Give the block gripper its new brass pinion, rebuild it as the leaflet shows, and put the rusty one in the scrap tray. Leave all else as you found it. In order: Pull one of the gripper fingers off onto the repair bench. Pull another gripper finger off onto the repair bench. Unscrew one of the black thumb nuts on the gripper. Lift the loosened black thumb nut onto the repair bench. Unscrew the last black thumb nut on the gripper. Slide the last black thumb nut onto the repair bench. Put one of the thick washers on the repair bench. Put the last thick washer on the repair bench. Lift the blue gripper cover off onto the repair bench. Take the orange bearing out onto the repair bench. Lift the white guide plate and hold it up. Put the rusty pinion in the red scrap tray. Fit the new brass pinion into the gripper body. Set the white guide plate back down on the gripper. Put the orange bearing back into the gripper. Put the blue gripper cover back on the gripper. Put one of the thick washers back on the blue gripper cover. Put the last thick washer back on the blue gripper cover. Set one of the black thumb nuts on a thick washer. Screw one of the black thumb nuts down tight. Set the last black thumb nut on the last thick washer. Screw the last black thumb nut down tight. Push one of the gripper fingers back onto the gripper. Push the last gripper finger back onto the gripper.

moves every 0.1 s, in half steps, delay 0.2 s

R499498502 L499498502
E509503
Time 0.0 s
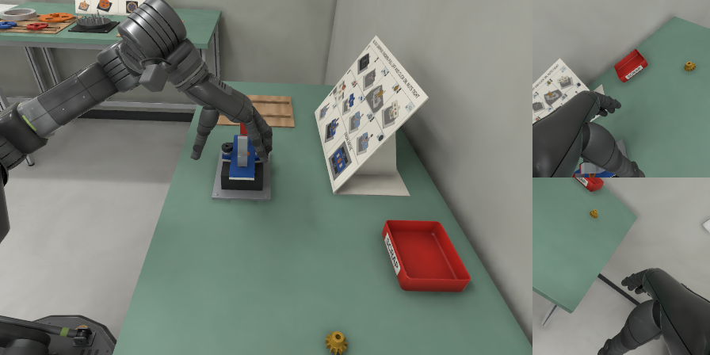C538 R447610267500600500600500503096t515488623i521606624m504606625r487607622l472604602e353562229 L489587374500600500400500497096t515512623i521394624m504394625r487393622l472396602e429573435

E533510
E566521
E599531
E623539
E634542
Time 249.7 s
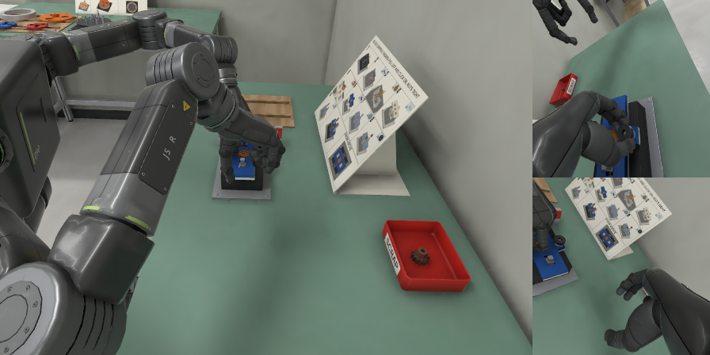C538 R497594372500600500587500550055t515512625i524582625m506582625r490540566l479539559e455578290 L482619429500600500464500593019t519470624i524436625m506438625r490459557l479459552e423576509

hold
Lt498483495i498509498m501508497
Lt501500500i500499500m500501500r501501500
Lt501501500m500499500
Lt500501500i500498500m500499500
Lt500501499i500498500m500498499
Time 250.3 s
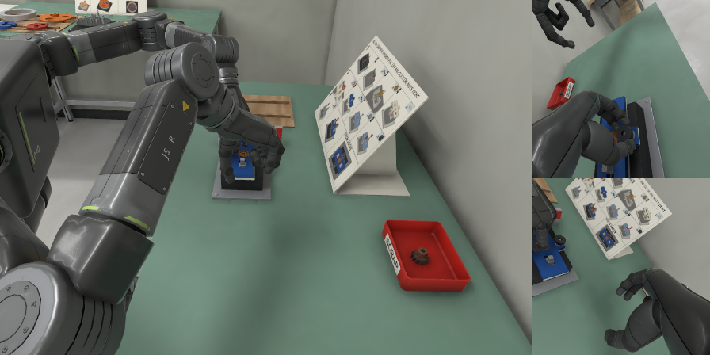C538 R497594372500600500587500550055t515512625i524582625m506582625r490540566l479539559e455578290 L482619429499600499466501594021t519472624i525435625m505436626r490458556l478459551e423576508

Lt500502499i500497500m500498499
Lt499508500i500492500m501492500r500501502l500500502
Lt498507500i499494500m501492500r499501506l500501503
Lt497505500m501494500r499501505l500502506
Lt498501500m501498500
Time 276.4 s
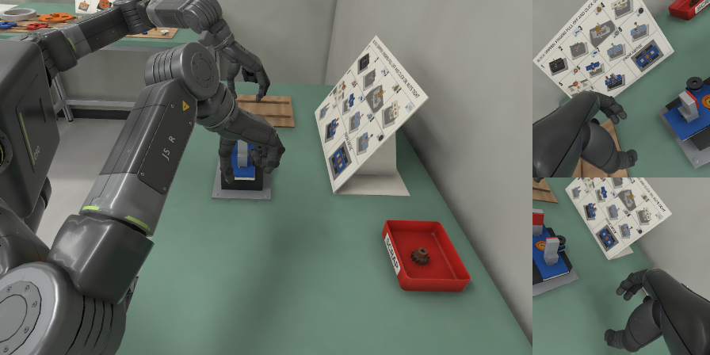C538 R497594372500600500587500550055t515512625i524582625m506582625r490540566l479539559e455578290 L492603466500600500400500501050t515485624i524421626m506421625r490460566l478461560e409568519

hold
hold
hold
hold
hold
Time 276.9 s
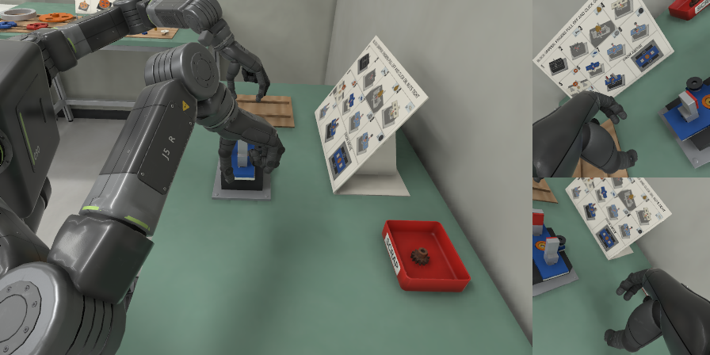C538 R497594372500600500587500550055t515512625i524582625m506582625r490540566l479539559e455578290 L492603466500600500400500501050t515485624i524421626m506421625r490460566l478461560e409568519

done
